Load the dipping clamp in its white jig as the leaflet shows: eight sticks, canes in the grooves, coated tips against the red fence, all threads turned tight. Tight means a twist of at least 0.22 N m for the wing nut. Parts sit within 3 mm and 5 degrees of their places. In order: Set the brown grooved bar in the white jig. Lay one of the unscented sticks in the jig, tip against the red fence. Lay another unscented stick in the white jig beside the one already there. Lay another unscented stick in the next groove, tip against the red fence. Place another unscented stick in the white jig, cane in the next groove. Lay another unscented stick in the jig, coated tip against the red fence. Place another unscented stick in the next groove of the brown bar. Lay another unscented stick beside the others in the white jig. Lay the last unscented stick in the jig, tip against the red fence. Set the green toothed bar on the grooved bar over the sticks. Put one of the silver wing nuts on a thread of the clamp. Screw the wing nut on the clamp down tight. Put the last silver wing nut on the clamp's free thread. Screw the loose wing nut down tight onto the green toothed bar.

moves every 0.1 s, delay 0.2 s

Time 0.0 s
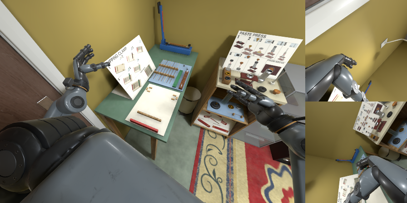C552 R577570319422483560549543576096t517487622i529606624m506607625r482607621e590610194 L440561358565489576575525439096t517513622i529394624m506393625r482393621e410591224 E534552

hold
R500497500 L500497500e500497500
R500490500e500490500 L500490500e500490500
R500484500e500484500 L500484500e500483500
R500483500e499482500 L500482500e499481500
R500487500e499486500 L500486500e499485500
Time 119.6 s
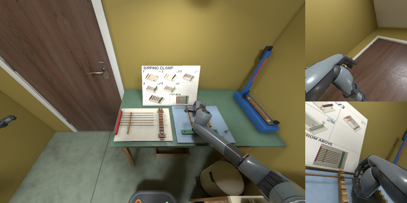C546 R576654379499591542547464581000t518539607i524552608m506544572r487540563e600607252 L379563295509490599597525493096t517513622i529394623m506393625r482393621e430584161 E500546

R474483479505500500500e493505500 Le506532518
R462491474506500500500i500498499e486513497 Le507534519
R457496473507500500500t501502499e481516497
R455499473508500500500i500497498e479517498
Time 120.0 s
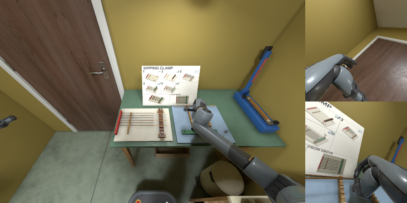C546 R570644374498589545547461579000t517539607i524551609m506544568r487541561e602606248 L379563295509490599597525493096t517513622i529394623m506393625r482393621e429584161 E500546

R455500473508500501500t501503499e478516499
R456501473508500501500m500500499r500500499e477515500
R455500473508499501500i500496498m500501498r500501498e477514500
R455500473508499500500e476513502
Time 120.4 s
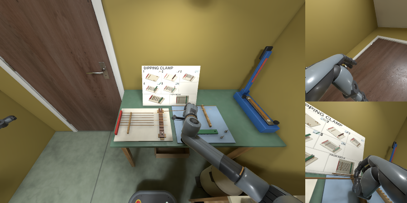C546 R552642363498584554547453574000t517539607i524551609m506544568r487541561e596612242 L379563295509490599597525493096t517513622i529394623m506393625r482393621e430584161 E500546

R456500473507500500500e476512503
R456500473507500501500m500500499r500500499e475511504
R456500473508499501500e475510505
R456500473508499500500e474509506
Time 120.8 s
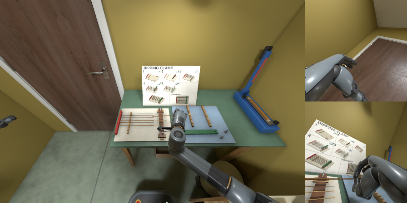C546 R532642351497577564547445569000t517539607i524551609m506545566r487542559e588618238 L379563295509490599597525493096t517513622i529394623m506393625r482393621e430584161 E500546

R456500473507500500500e472509508
R456500474507500501500i500497498
R456500474508499501500
R457499474508499500500t501502499i500498498m500500501r500500501
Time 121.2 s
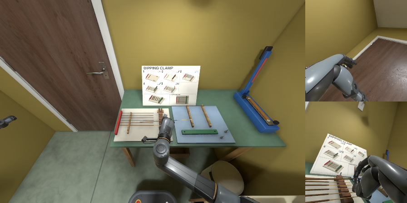C546 R513641340496569572548438562000t517539607i524551609m506545565r487542558e578622237 L379563295509490599597525493096t517513622i529394623m506393625r482393621e430584161 E500546

R458499474507500500500m500499502r500499502
R463500478506500501500m500499503
R472501483505499501500r500499502
R483501489503499500500
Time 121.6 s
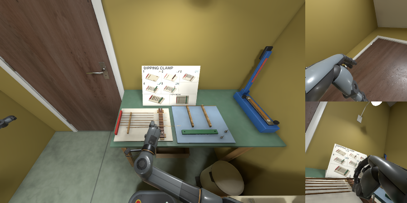C546 R494639329496560580548431555000t517539607i524551609m506544566r487542559e566625237 L379563295509490599597525493096t517513622i529394623m506393625r482393621e430584161 E500546

R493501494
hold
hold
R500501499
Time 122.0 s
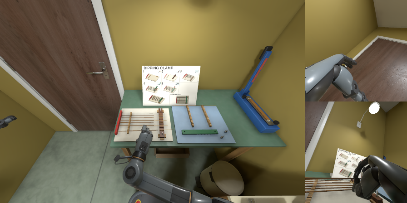C546 R486639324495556583548429551000t517539607i524551609m506544568r487541561e560625237 L379563295509490599597525493096t517513622i529394623m506393625r482393621e430584161 E500546

hold
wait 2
R500501501497500500500
R499503503492500501500
R498504505488500501500
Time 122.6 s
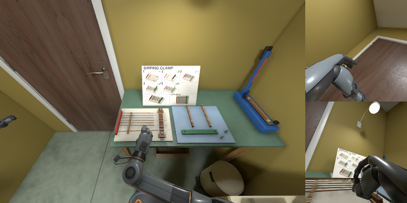C546 R486639325495557582548429552000t517539607i524551609m506544568r487541561e560625237 L379563295509490599597525493096t517513622i529394623m506393625r482393621e430584161 E500546

R497505507486501501500
R497505508485501501500
R497506508485500501500
R498506508484500500500e483498510
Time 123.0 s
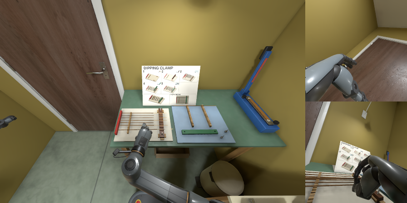C546 R485642327494571570550441564000t517539607i524551609m506544568r487541561e556626235 L379563295509490599597525493096t517513622i529394623m506393625r482393621e430584161 E500546

R498506508484501500500e482497513
R498506508485501501500e484497518
R497507508485500501500i500497498e487496524
R497510510487500501500e491495529
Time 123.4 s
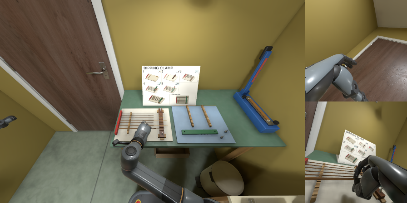C546 R483645331494585552550458575000t517539607i524551609m506544568r487541561e550625236 L379563295509490599597525493096t517513622i529394623m506393625r482393621e430584161 E500546

R497514511490500501500e494493531
R498516510495500500500e498493529 Le505531518
R498517508m500500499e500494527 Le505532518
R498514504r500501499e499495520 Le506533518
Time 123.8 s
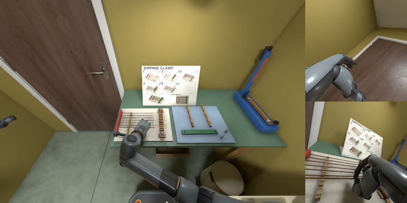C546 R482650335493593536551472581000t517539607i524551609m506544568r487541561e548624243 L379563295509490599597525493096t517513622i529394623m506393625r482393621e430584161 E500546

R497510500500500500500
R498506498m500500501r500500501
R498503498
hold
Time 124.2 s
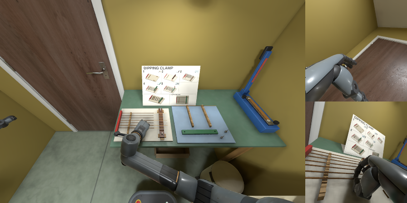C546 R481655337494593536551472582000t517539607i524551609m506544568r487542560e549623249 L379563295509490599597525493096t517513622i529394623m506393625r482393621e430584161 E500546

hold
hold
Rt500501500i500499499
Rt500501500i500499500
Rt500499500i500501500
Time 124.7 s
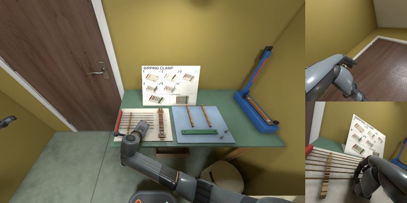C546 R480656337494593536551472582000t517539607i524551609m506544569r487541561e548623249 L379563295509490599597525493096t517513622i529394623m506393625r482393621e429584161 E500546

Rt500498500i500502500
Rt500497500i500503500
Rt500496500i500503500
Rt500495500i500506500m500500502r500500502
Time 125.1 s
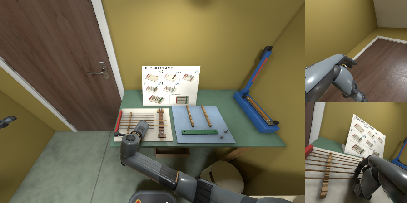C546 R480656337494593536551472582000t517538607i524553609m506544569r487541561e548623249 L379563295509490599597525493096t517513622i529394623m506393625r482393621e430584161 E500546

Rt500497500m500500504r500499503
Rm500500505r500499504
hold
R500500499m500500502r500500502
